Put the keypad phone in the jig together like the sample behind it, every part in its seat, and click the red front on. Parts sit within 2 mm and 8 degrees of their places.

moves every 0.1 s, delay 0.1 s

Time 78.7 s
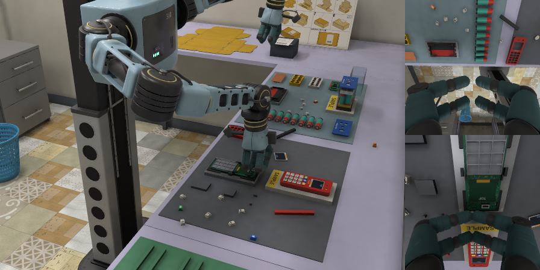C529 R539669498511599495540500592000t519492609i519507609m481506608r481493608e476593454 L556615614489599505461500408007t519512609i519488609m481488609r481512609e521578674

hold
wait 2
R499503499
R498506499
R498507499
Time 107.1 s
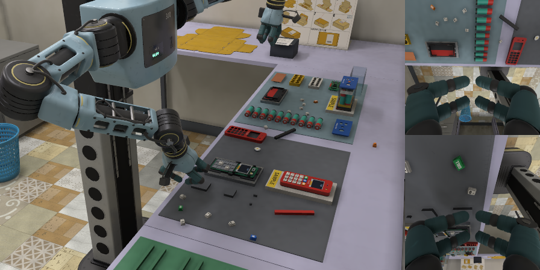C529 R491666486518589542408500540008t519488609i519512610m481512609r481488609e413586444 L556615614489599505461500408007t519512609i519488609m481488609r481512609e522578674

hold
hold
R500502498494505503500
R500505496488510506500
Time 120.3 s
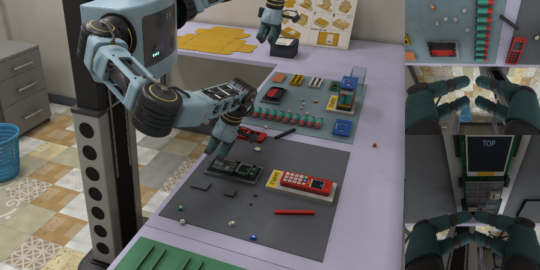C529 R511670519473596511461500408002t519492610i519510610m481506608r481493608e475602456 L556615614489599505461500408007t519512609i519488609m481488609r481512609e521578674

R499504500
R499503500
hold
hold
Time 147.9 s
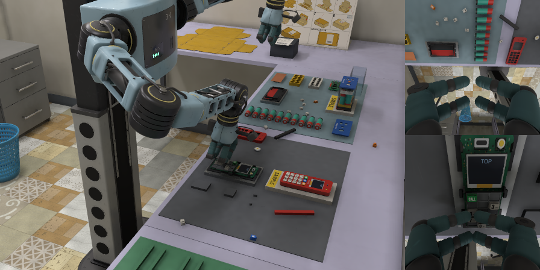C529 R514672517489599505461500408003t519491609i519510609m481507608r481493608e474602455 L556615614489599505461500408007t519512609i519488609m481488609r481512609e521578674

Rt500501500
R499499500i500499500m500499500
Rt500499500i500501500m500501500r500499500
R499498500t500497500i500503500m500503500r500497500
R499496499m500504500r500496500
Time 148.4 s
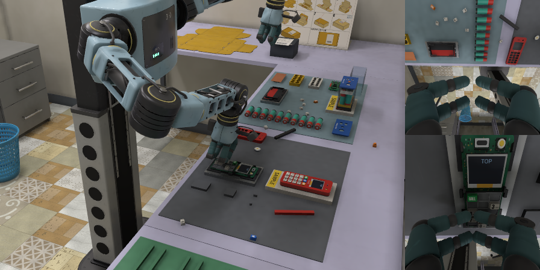C529 R514672518489599505461500408003t519491609i519510609m481507608r481493608e474602455 L556615614489599505461500408007t519512609i519488609m481488609r481512609e521578674

R499488499t500498500i500502500r500496500
R497480497500499500500m500503501
R492472486501497499500r500498501
R484470471502494499500
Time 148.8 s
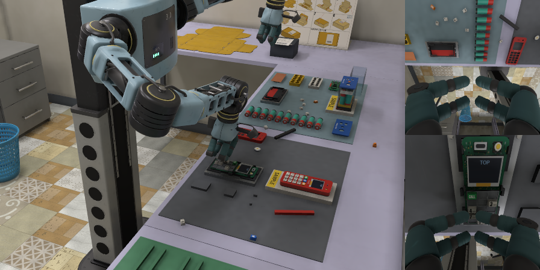C529 R513667516489599505462500408008t519488609i519512609m481511609r481488608e473600454 L556615614489599505461500408007t519512609i519488609m481488609r481512609e521578674

R476477453503490499500
R469487440504487499500
R466496432505485499500e429481473
R464499430505485499500
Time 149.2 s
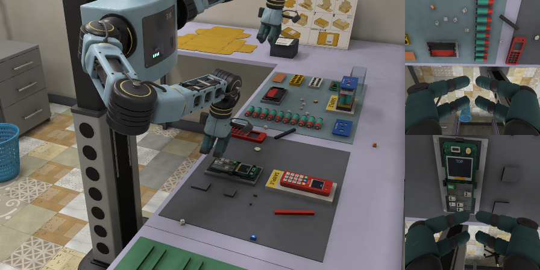C529 R505661499490599508474505404008t519488609i519512609m481512609r481488609e454594444 L556615614489599504461500408007t519512609i519488609m481488609r481512609e521578674

R464500430505485500500
R464500430504485500500
R464500429504484500500
R464501430504484500500
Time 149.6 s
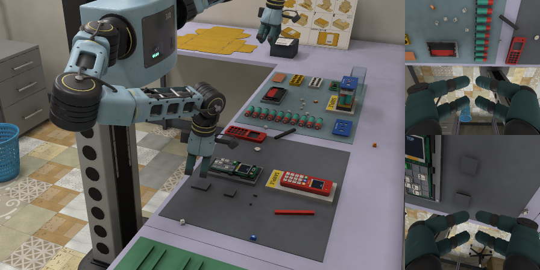C529 R493661475490599512492511401008t519488609i519512609m481512609r481488609e430589441 L556615614489599505461500408007t519512609i519488609m481488609r481512609e521578674

R466506434504484501500
R470511441504485501500
R479519458504487501500
R488523475503490501500
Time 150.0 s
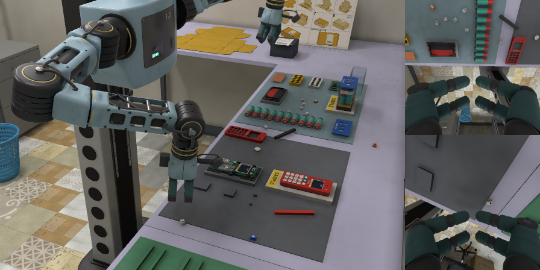C529 R484663457487598515507516402008t519488609i519512609m481512609r481488609e418586443 L556615614489599505461500408007t519512609i519488609m481488609r481512609e522578674

R495518490501493501500
hold
hold
R499500500500500499500
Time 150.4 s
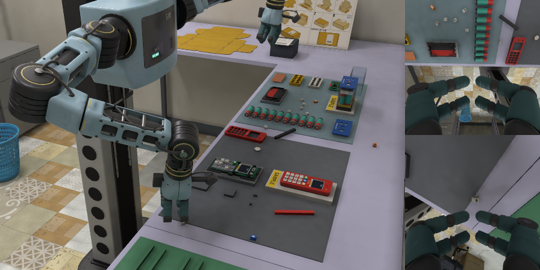C529 R482668453485598516515518403008t519488609i519512609m481512609r481488609e419587442 L556615613489599505461500408007t519512609i519488609m481488609r481512609e522578674

hold
hold
hold
R502512501496500500500
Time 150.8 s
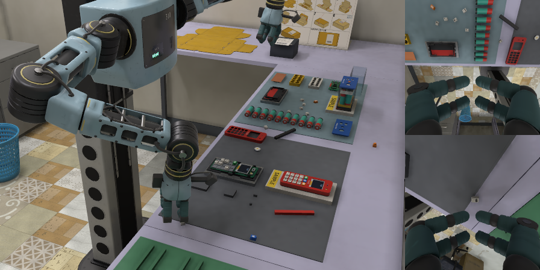C529 R482668452486598516515518403008t519488609i519512609m481512609r481488609e418587443 L556615614489599505461500408007t519512609i519488609m481488609r481512609e522578674

R505522502492500499500
R505526502
R503521501495500499500
hold
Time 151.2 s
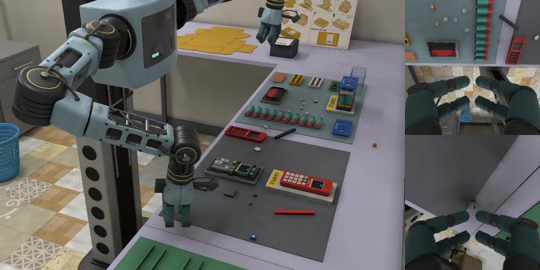C529 R484676453486599509515511402008t519488609i519512609m481512609r481488609e422589442 L556615614489599505461500408007t519512609i519488609m481488609r481512609e522578674

hold
R499501501
hold
hold
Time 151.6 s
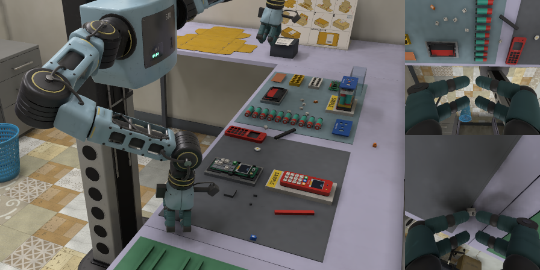C529 R483677453486599509515511402008t519488609i519512609m481512609r481488609e422589442 L556615614489599505461500408007t519512609i519488609m481488609r481512609e522578674

hold
Rt500505500i500495500m500495500r500505500
R499499500
Rt500505500i500495500m500495500r500505500
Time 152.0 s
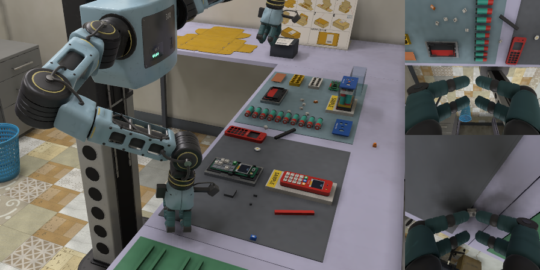C529 R484677453486599509515511402003t519491609i519510609m481509609r481491609e422589442 L556615614489599505461500408007t519512609i519488609m481488609r481512609e522578674

Rt500499500i500501500m500495500r500505500
Rt500501498i500497497m500499498r500501498
Rr500501498
Rt500503499i500496498m500499498r500502498
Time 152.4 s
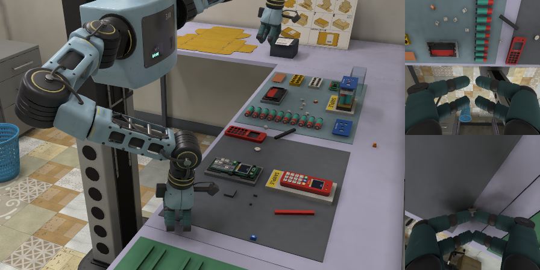C529 R484677453486599509515511402003t519491609i519510609m481507608r481493608e422589442 L556615614489599505461500408007t519512609i519488609m481488609r481512609e522578674

Rr500502499
hold
hold
R499491500
R500480501500498500500
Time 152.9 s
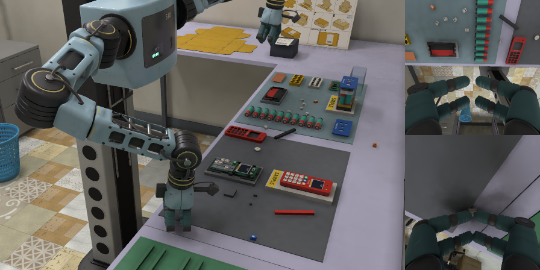C529 R483677453486599509515511402002t519491609i519510610m481507608r481494608e422589442 L556615614489599505461500408007t519512609i519488609m481488609r481512609e522578674

R502468503500489501500
R505462508499477501500
R513465520498461502500
R520473532496449502500m500498499e530503495
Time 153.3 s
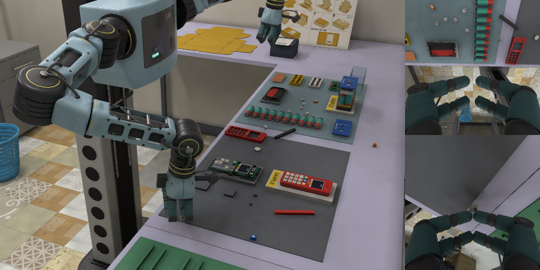C529 R485667454485599506530510405000t519493608i519507608m481507608r481494608e422588442 L556615614489599505461500408007t519512609i519488609m481488609r481512609e522578674

R526484542496441502500e544506495
R529492547495439501500e551507497
R531497550496438500500e556508501
R532499552496438499500
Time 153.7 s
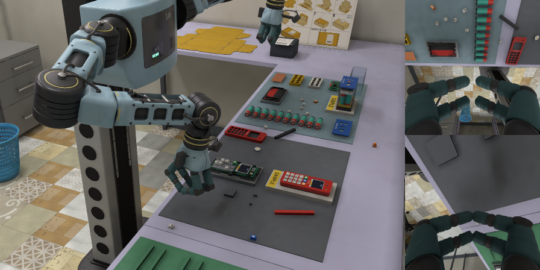C529 R493661467484598489583507444000t519493608i519507608m481507608r481494608e437590441 L556615614489599505461500408007t519512609i519488609m481488609r481512609e522578674

R532499554496438498500
R532499556496439497500
R531499558497439497500
R531501558498439496500e549505518
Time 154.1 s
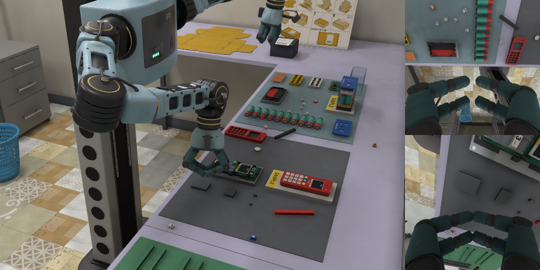C529 R506661488501597477598504522000t519493608i519507608m481507608r481494608e456593444 L556615614489599505461500408007t519512609i519488609m481488609r481512609e522578674

R528506555499438495500e540503517
R524513549499440495500e532501515
R516518535500447495500e516503509
R509520521501458496500
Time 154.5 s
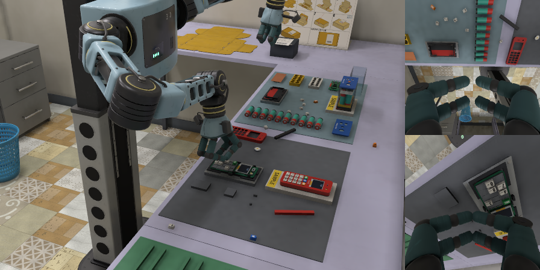C529 R515664503518596481567502575000t519493608i519507608m481507608r481494608e468594449 L556615614489599505461500408007t519512609i519488609m481488609r481512609e522578674

R503515508501474497500
R500508502
hold
hold
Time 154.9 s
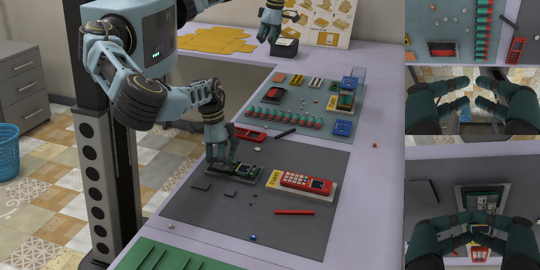C529 R517668507526596488541500591000t519493608i519507608m481507608r481494608e467595449 L556615614489599505461500408007t519512609i519488609m481488609r481512609e521578674

R499500500500500500500
hold
R499495499r500501499
R498485497t500498500i500501500m500501500r500498500
R494478489501500500500t500496501i500504501m500504501r500495501
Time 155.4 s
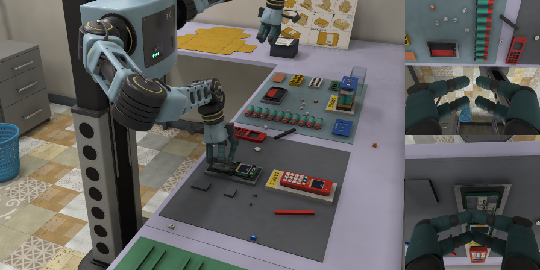C529 R517667507526596488541500591000t519493608i519507608m481507608r481493608e467594449 L556615614489599505461500408007t519512609i519488609m481488609r481512609e521578674

R488477475501500501500t500495501i500505501m500505501r500495501
R480483460501500502500
R474490448501500503500t500498500r500498500
R470496441501500504500
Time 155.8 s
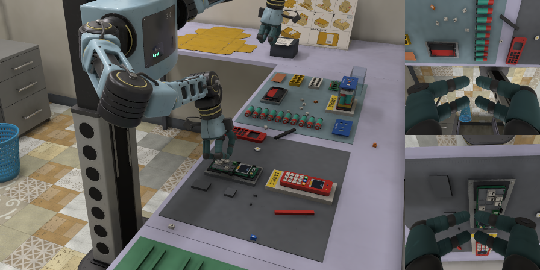C529 R513661498525596490541499591007t519488609i519512609m481511609r481489609e453590443 L556615614489599504461500408007t519512609i519488609m481488609r481512609e521578674

R468500438501500504500
R468501437501500505500
R469501437501500505500
R469500437501500505500
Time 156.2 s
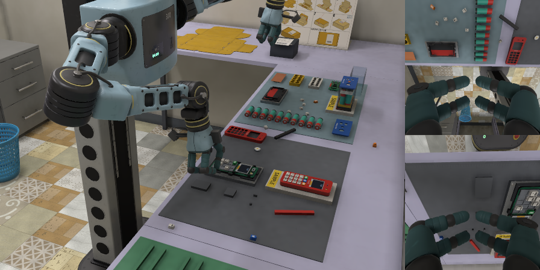C529 R501661475519598492540500592008t519488609i519512609m481512609r481488609e428587441 L556615614489599505461500408007t519512609i519488609m481488609r481512609e521578674

R469500438501499504500
R470504440501499504500
R472510445501499504500
R477516456501500504500
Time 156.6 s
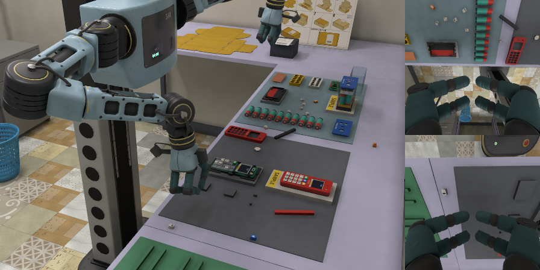C529 R491662455515599494539499592008t519488609i519512609m481512609r481488609e411585445 L556615614489599505461500408007t519512609i519488609m481488609r481512609e522578674

R486522473501500504500
R493520487
R498513497
hold
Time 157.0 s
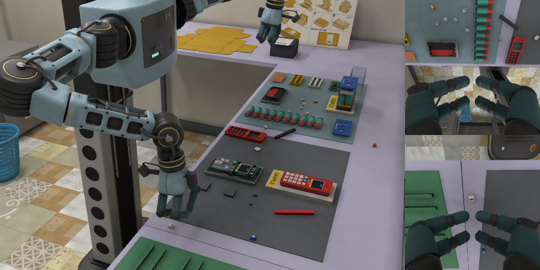C529 R488668447511599496539500592008t519488609i519512609m481512609r481488609e411585445 L556615613489599505461500408007t519512609i519488609m481488609r481512609e522578674

hold
hold
hold
hold
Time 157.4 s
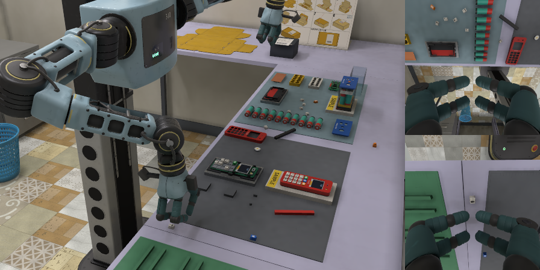C529 R488669447511599495539500592008t519488609i519512609m481512609r481488609e411585445 L556615614489599505461500408007t519512609i519488609m481488609r481512609e522578674

hold
R497500498500517500500
R495501496500534500500
R493502495500547500500
R492504496500551500500
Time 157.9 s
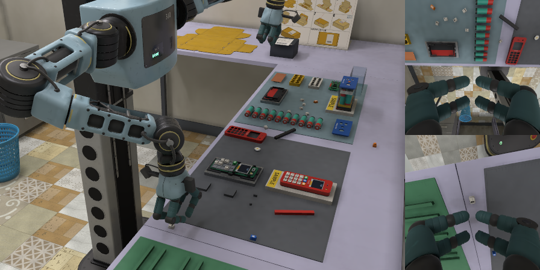C529 R486669446509599492570500571008t519488609i519512609m481512609r481488609e411585445 L556615614489599505461500408007t519512609i519488609m481488609r481512609e522578674

R491505496500552500500
R491506497500553500500
R490508498500553500500
R489509500500553500500
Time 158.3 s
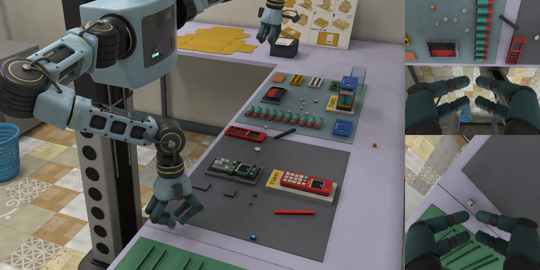C529 R483672445502599488598500518008t519488609i519512609m481512609r481488609e412586444 L556615614489599505461500408007t519512609i519488609m481488609r481512609e522578674

R489511501500552500500
R490512502500550500500
R493513502500535500500
R496513501500519500500
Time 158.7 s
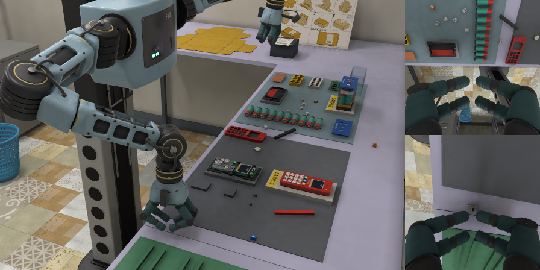C529 R480676445496599489594500467008t519488609i519512609m481512609r481488609e415586444 L556615614489599505461500408007t519512609i519488609m481488609r481512609e522578674

R498509501
hold
R499501501
hold
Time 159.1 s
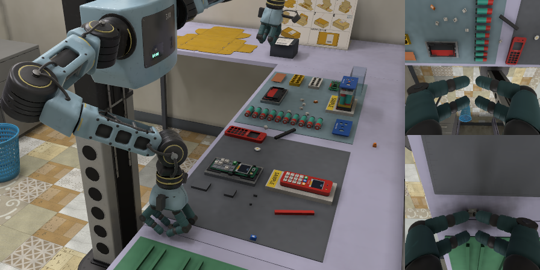C529 R480678445496599489593500464008t519488609i519512609m481512609r481488609e416587443 L556615614489599505461500408007t519512609i519488609m481488609r481512609e522578674

R499500500
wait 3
Rt500502500i500497500m500497500r500503500
Rt500505500i500495500m500495500r500505500
Ri500495500m500495500r500505500
Rt500499500i500501500m500495500r500505500
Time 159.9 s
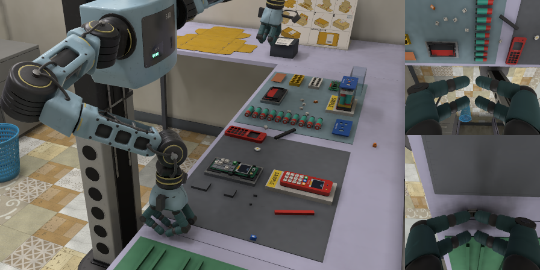C529 R480678445496599489593500464004t519490610i519511610m481508609r481492609e415587443 L556615614489599505461500408007t519512609i519488609m481488609r481512609e522578674

Rt500501498i500498498m500499499r500501499
Rt500502498i500496497m500499498r500501498
Rm500499498
hold
hold
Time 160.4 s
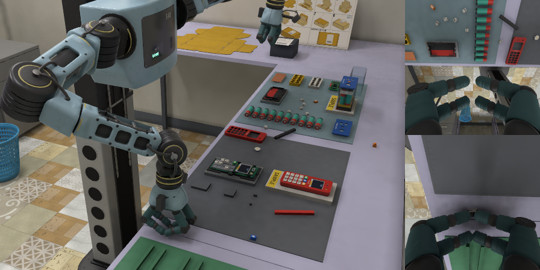C529 R480678445496599489593500464004t519490609i519510609m481507608r481493608e416587443 L556615614489599505461500408007t519512609i519488609m481488609r481512609e522578674

R499490500
R500479501500499500500
R504464506500492500500
R509456514500484500500t500502499
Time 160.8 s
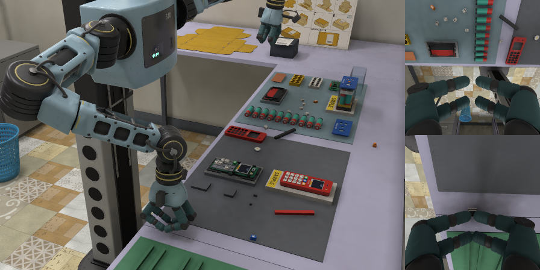C529 R481670446496599489595500468003t519491609i519509609m481507608r481493608e413586444 L556615613489599505461500408007t519512609i519488609m481488609r481512609e522578674

R520461532500473500500
R530472549500465500500
R538486562500459500500
R541494568500457500500
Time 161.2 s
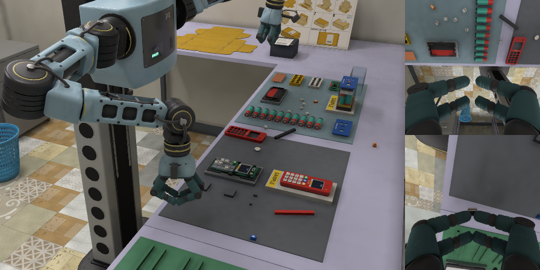C529 R491661462501599488600500508003t519491609i519509609m481507608r481493608e419586442 L556615614489599505461500408007t519512609i519488609m481488609r481512609e522578674

R541498570500457500500e567512493
R540499572501457500500
R540499572501457500500
R539501573501457500500
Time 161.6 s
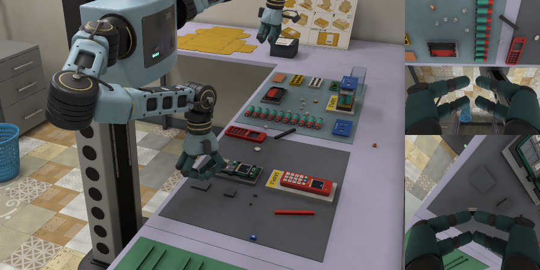C529 R504661483505599489587501550003t519491609i519509609m481507608r481493608e443591441 L556615614489599505461500408007t519512609i519488609m481488609r481512609e522578674

R537506569501457500500
R533512563501458500500e564510523
R523520545501463499500
R513523527501471499500
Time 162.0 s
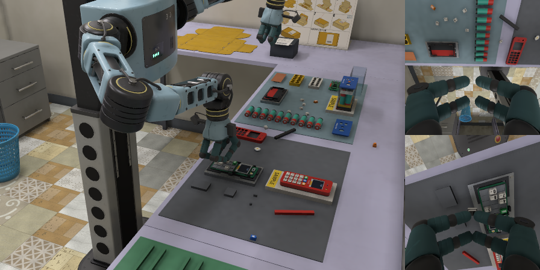C529 R515664504509599493553501585003t519491609i519509609m481507608r481493608e466595448 L556615614489599505461500408007t519512609i519488609m481488609r481512609e522578674

R504519511501482499500
hold
hold
hold
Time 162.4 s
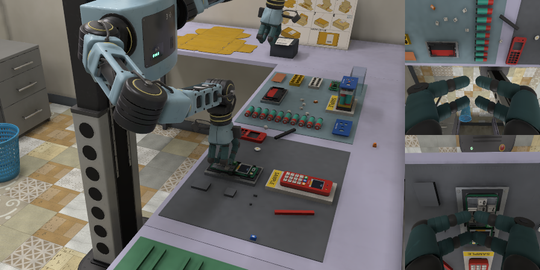C529 R517669507510599495539500592003t519491609i519509609m481507608r481493608e468597450 L556615614489599505461500408007t519512609i519488609m481488609r481512609e521578674

hold
R500502500500500500500
R500505500
R500506500
R500506500
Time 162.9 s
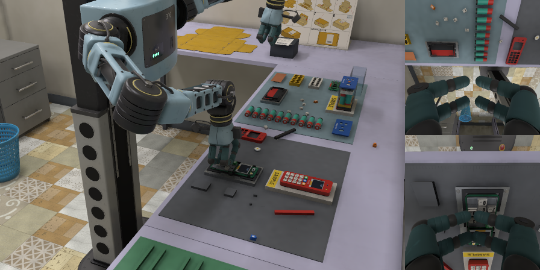C529 R517670507510599495539500592003t519491609i519509609m481507608r481493608e468597450 L556615614489599505461500408007t519512609i519488609m481488609r481512609e521578674

R499505500
R499504500
hold
R499501500
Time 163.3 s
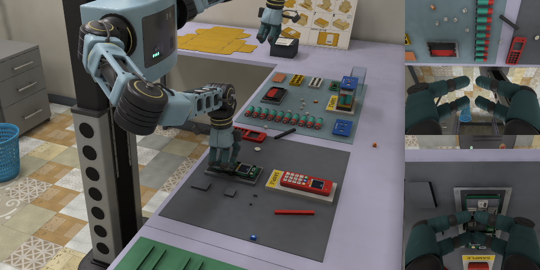C529 R517672507510599495539500592003t519491609i519509609m481507608r481493608e468598450 L556615614489599505461500408007t519512609i519488609m481488609r481512609e521578674

hold
hold
Rt500501500i500499500
R499499500t500500499i500500501m500501500r500501500
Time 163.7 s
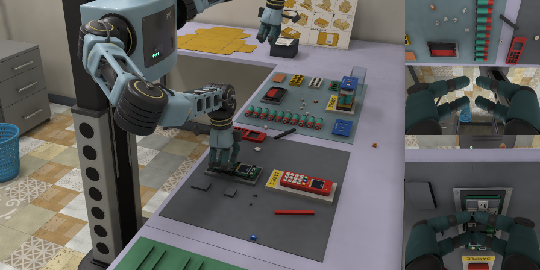C529 R517672508510599495539500592003t519491609i519509609m481507608r481493608e468598450 L556615614489599505461500408007t519512609i519488609m481488609r481512609e521578674

Rt500498500i500502500m500502500r500498500
R499496499t500497500i500503500m500503500r500497500
R499489499
R499479497t500499500m500503500r500497500
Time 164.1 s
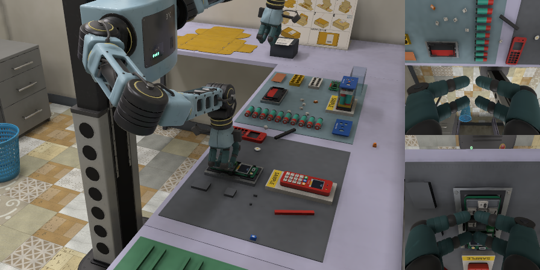C529 R517671507510599495539500592006t519489609i519511609m481509608r481491608e468597450 L556615614489599505461500408007t519512609i519488609m481488609r481512609e521578674

R503471485
R507469469r500498501
R512477449500499500500m500501501
R516487436
